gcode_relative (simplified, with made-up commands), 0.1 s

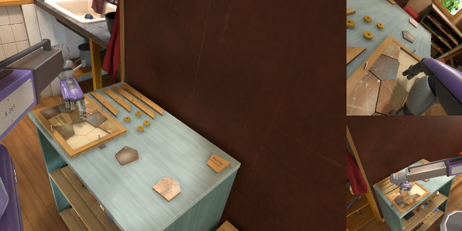R 384 574 60, -1 10 -100, 12 -99 -10, 79, tips 15 0 122, 24 94 122, 7 94 123, -8 32 78, -18 32 70. Base. Camera 215 -376 719, 46 67 -58, 86 -50 10

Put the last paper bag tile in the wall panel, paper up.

G91 G1 X14.3 Y-17.6 Z3.2 A0.0 B0.0 C0.5 S75.6
M100 (thumb) 0.0 -5.5 -2.0
M100 (middle) 0.0 0.9 -1.0
M100 (ring) 0.0 0.0 1.0
